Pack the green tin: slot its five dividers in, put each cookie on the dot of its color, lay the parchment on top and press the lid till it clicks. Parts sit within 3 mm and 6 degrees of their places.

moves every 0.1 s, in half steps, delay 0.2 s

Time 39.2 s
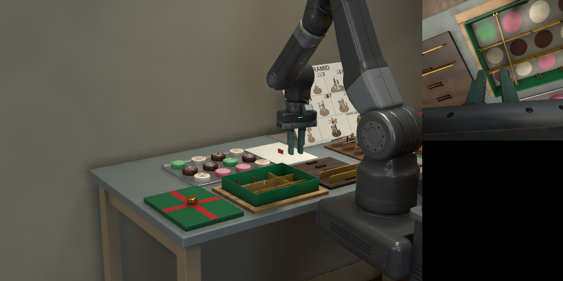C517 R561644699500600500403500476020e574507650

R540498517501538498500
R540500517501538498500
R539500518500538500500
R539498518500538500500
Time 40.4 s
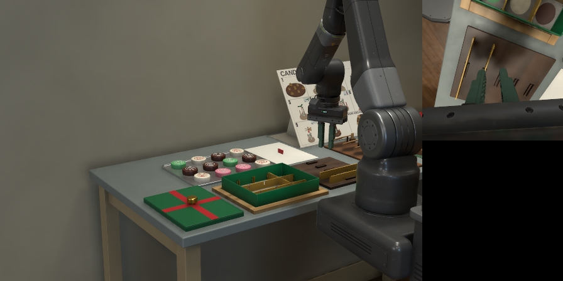C517 R587644712500600499420500559020e586509659

R537500517503536500500
R534504515500532500500
R527506511500526500500
R515512507500516500500
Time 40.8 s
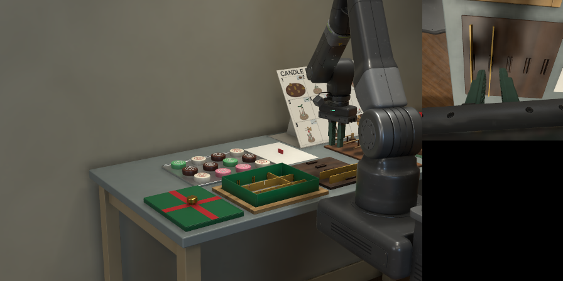C517 R594644715500600500436500577020e589510661

R504516501
R498512499
hold
hold
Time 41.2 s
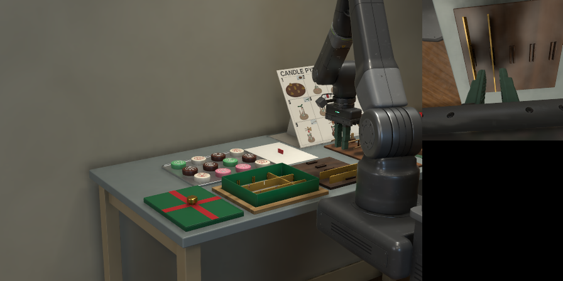C517 R598647717500600500447500585020e591512665

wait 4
R498498496
hold
hold
hold
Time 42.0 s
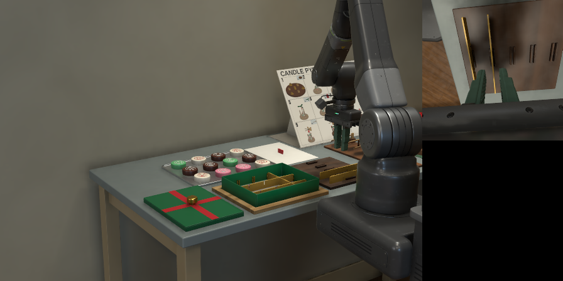C517 R597647717500600500447500585020e590512665

R501530498
R501558498
R501568498
R501560498
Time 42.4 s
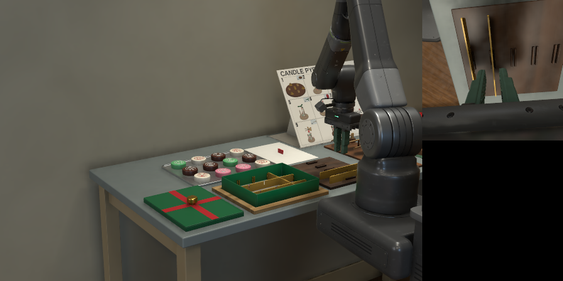C517 R597653717500600500447500585020e590515670

R500550497
R500538497
R500520497
hold
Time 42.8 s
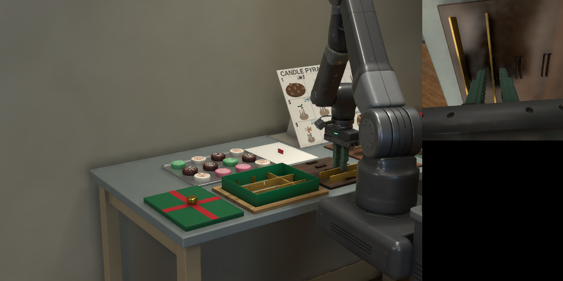C517 R597665717500600500447500585020e588523678

hold
R500498500500500500480
hold
hold
R500498497
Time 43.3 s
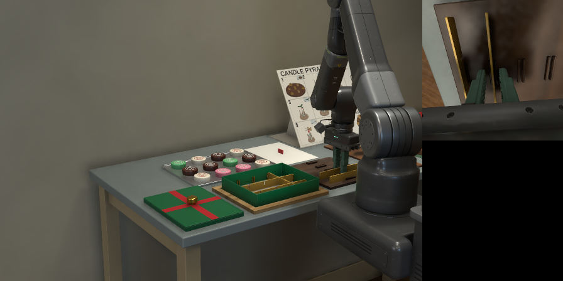C517 R597666717500600500447500585020e588523679

hold
hold
hold
R500480497
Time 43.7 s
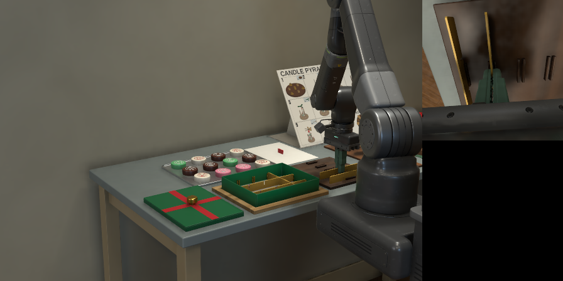C517 R597666717500600500447500585002e588523679

R500460497
R500444497
R497440498501498498500
R486448492500490500500
R473464483500482500500
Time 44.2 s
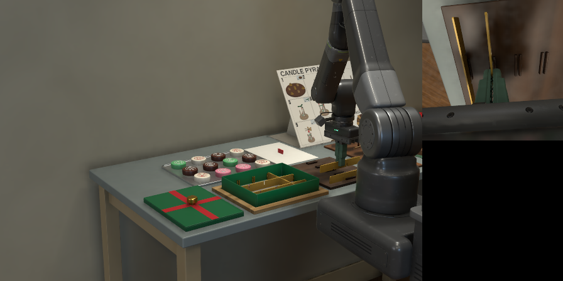C517 R597657717500600500447500585002e589516671

R456480475500472500500
R445490469500464500500
R439494467500462500500
R441498465500462500500
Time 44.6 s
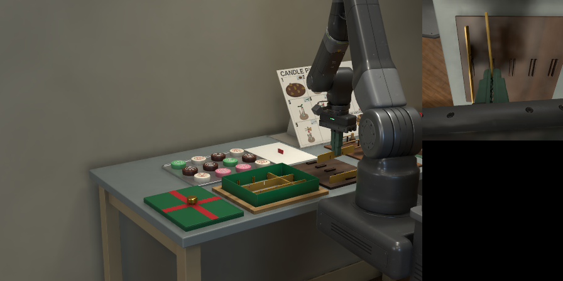C517 R590650713500600500434500575002e585512664

R439498467500462500500
R441500468499462502500
R441498468499462502500
R442498467500462500500
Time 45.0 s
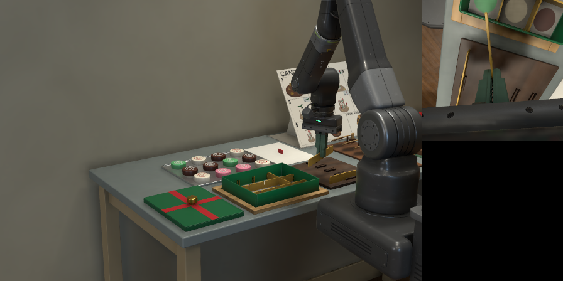C517 R577650707501600500415500553002e578511660

R441498465500462500500
R442500467500462500500
R441500468499462502500
R441498468499462502500
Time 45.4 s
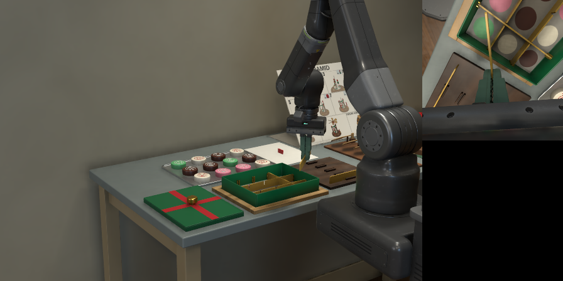C517 R564650700501600500404501527002e571510655

R441498468500462500500
R442500467500462500500
R442502467499462502500
R444504471500462503500
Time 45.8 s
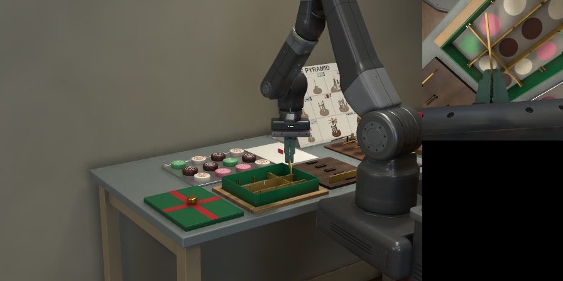C517 R553650694501600500400501502002e566510651

R458510476502472501500
R473518483500482500500
R486526492
R497532498499494502500
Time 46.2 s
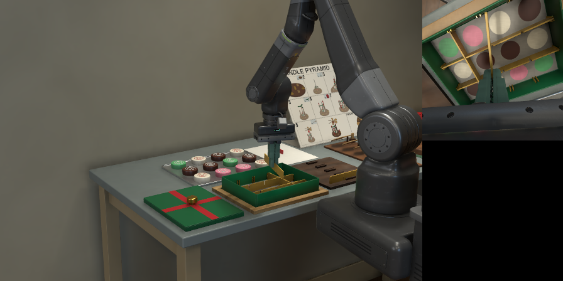C517 R541651688500600501403500476002e559511647

R501526498500484500500
R503516500500470500500
R501508498500464500500
R503506500502466501500
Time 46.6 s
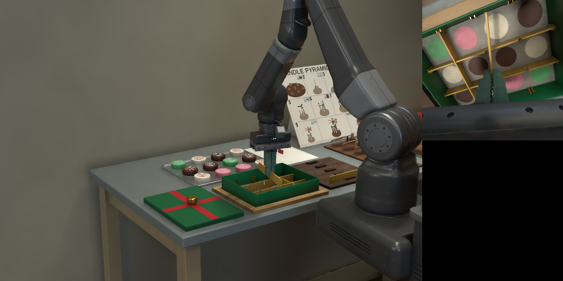C517 R539657687500600500406500467002e554515650

R501502498502478501500
R501500498500492500500
hold
hold
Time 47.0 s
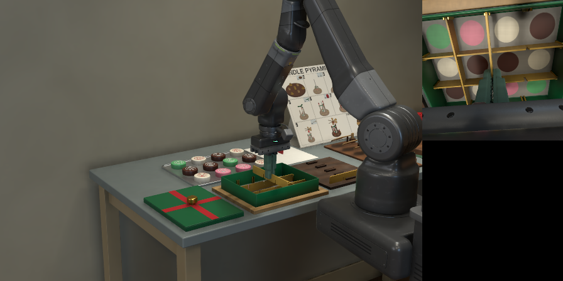C517 R539659687500600500416500446002e553516651

hold
hold
R503498500
R504498501
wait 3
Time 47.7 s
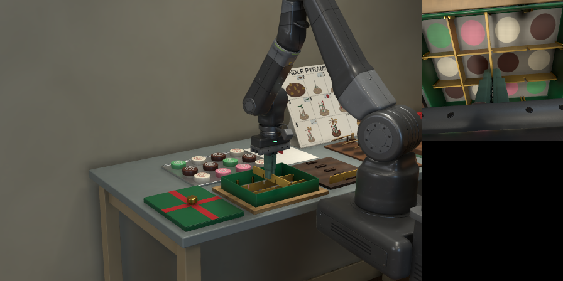C517 R540659687500600500416500446002e554516651

R501502498
R500506497
R500510497500502500500
R501510498
R501512498
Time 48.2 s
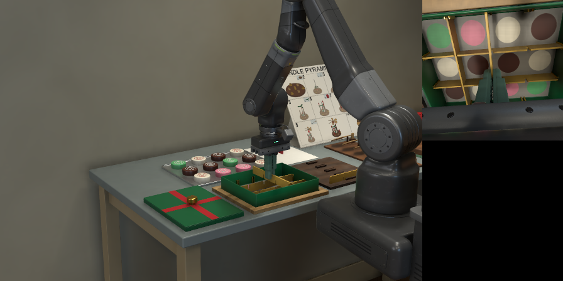C517 R539660687500600500416500446002e553516651

R501514498
hold
R503502500
hold
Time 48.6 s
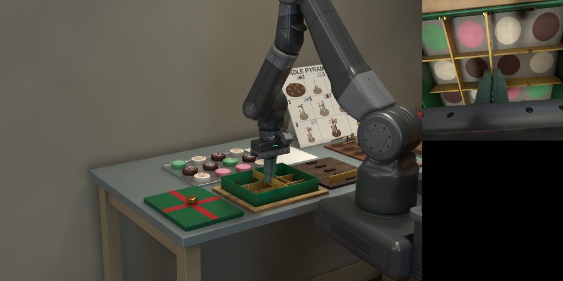C517 R539663687500600500415500447002e551519653

hold
R501506498
R501514498
R501516498
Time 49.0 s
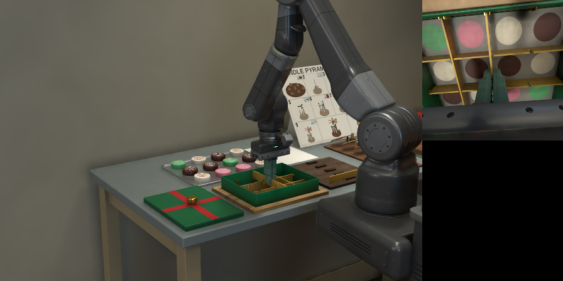C517 R539663687500600500415500447002e551519654

R501516498
R501512498
R501506498
hold
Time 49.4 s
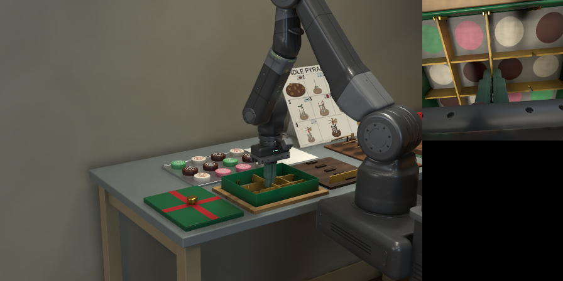C517 R539667687500600500415500447002e548522656

hold
R503500500500500500518
hold
hold
hold
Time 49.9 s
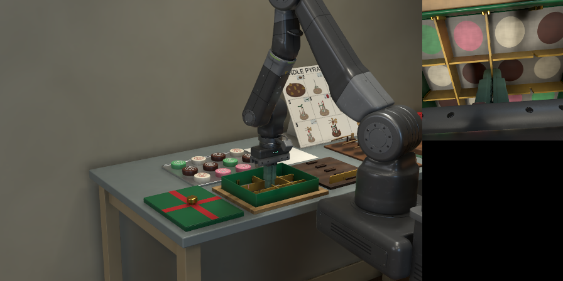C517 R539667687500600500415500447002e548522656

hold
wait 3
R501482498
R501462498
R502446497
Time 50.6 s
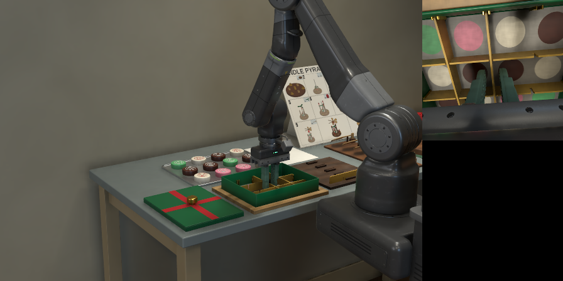C517 R539666687501600500415500447020e549521655

R501440498
R504438501500502500500
R513440503500508500500
R529444508500520500500
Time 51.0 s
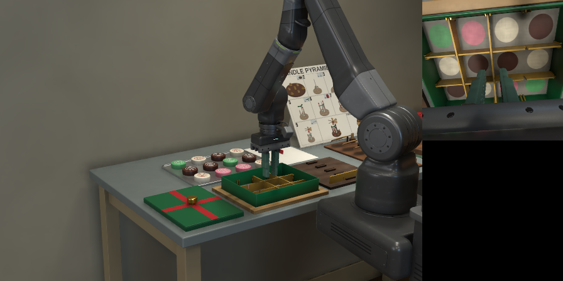C517 R539656687500600500415500447020e554515650

R546450513500530500500
R556468517500536500500
R557486518500540500500
R556496517500540500500
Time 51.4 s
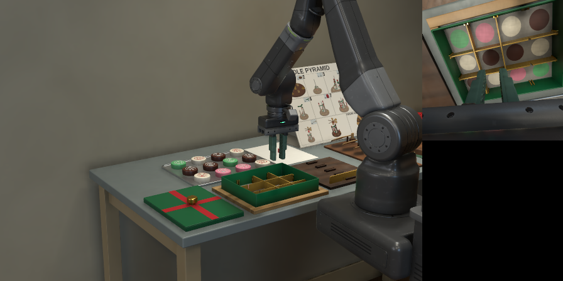C517 R548644690500600500406500465020e567507644

R556500517500538500500
R556500517500538500500
R556500517501540498500
R556498517501540498500
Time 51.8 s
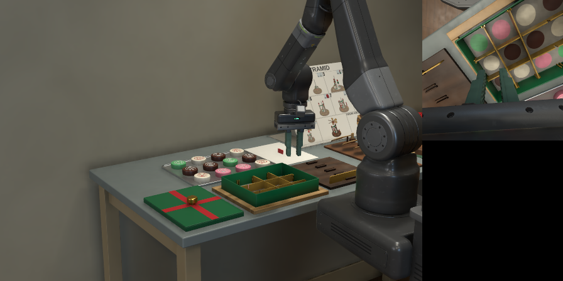C517 R560644694500600499400500494020e573506647

R556498517500538500500
R557498518500538500500
R557500518501538498500
R556500517501540498500
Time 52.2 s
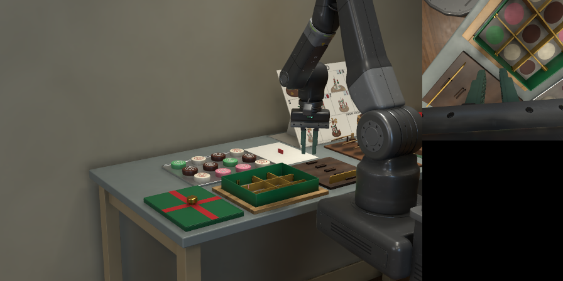C517 R571644697500600499402500520020e577506649

R554500515500540500500
R556498517500538500500
R556498517500538500500
R556498517501538498500
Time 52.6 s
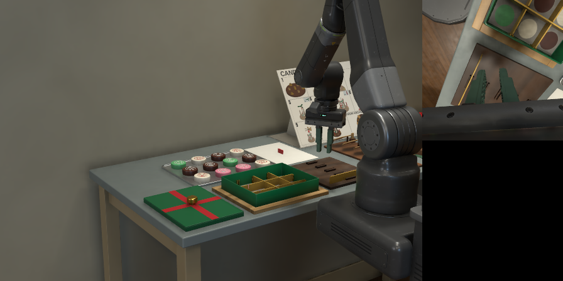C517 R584644702500600500414500551020e584506653

R556500517501538498500
R556500517500540500500
R554502515500538500500
R544502512501532498500
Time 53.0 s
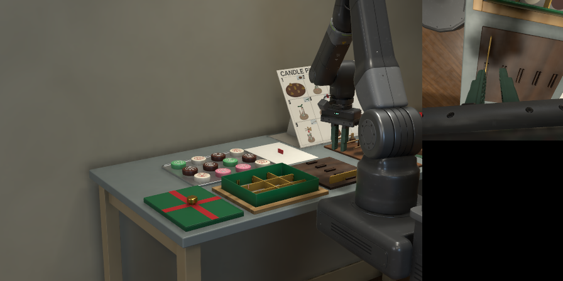C517 R596644706500600500432500574020e590507656

R532506508501524498500
R517512504
R507518501500504500500
R500512500
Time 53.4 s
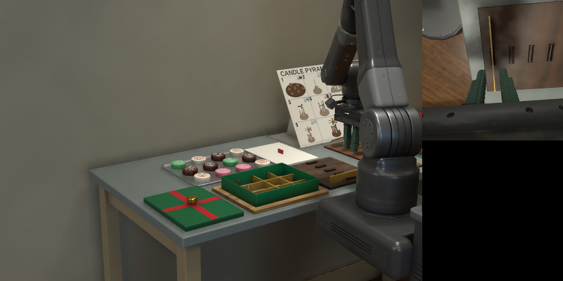C517 R604645708500600500447500584020e594508660

hold
hold
hold
hold
hold
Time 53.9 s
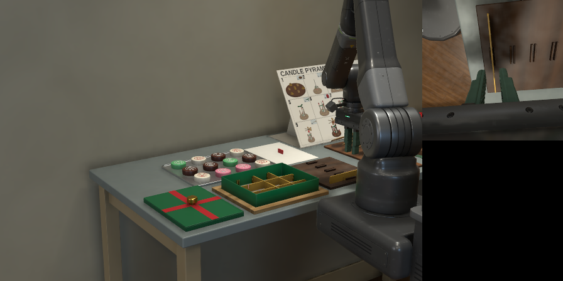C517 R604647708500600500447500585020e594509661

R498500496
hold
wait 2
R500528497
R500558497
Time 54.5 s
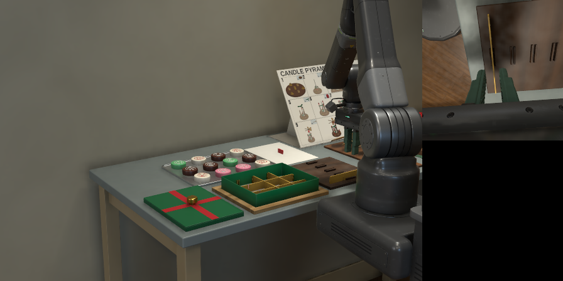C517 R603647708500600500447500585020e594509661

R498568499
R498560499
R500550497
R501538498
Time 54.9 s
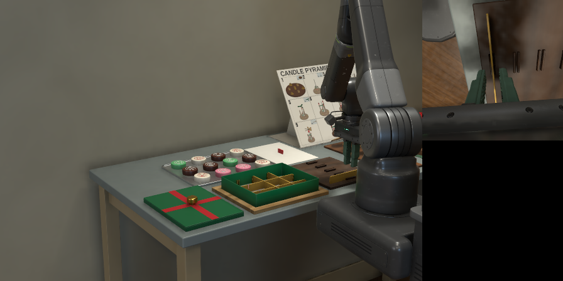C517 R603660708500600500447500585020e592517672

R501520498
hold
hold
R500498497500498500480
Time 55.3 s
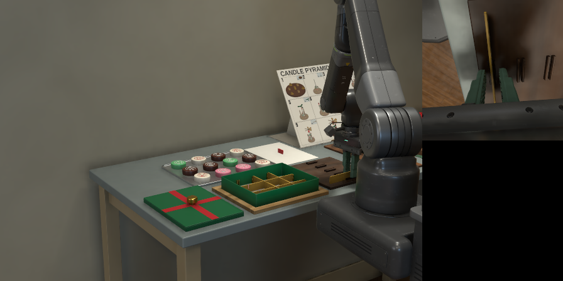C517 R603666708500600500447500585020e591521676

hold
hold
hold
hold
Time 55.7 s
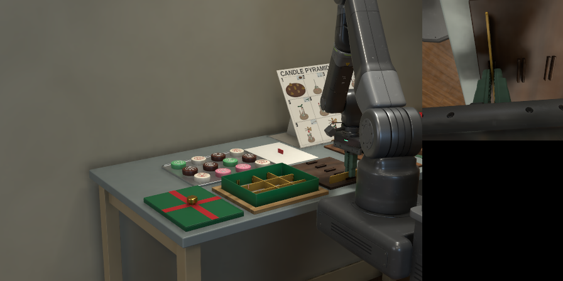C517 R603666708500600500446500584002e591521676

hold
R498480499
R498460499
R500444497
R498438496
R483448492500492500500
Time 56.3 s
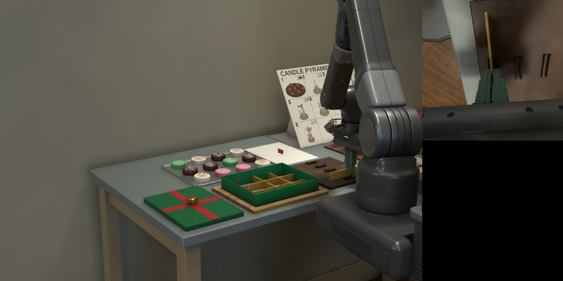C517 R603660708500600500446500584002e592516671

R466464485500484500500
R443480478500474500500
R427490473500464500500
R418496468500460500500
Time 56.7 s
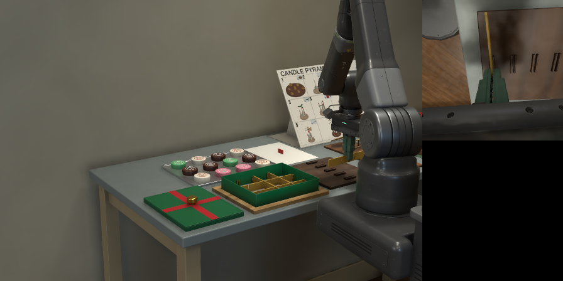C517 R598650706500600500440500580002e589510662

R419498466500462500500
R421500468500462500500
R421500470500460503500
R420498469500460503500
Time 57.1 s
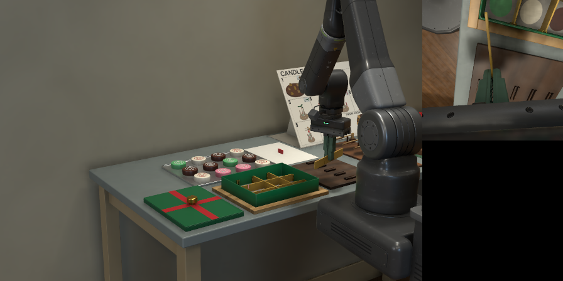C517 R581650699501600500419501559002e579509656

R421498468499462502500
R421500468500462500500
R421500470500462500500
R420498469499460502500
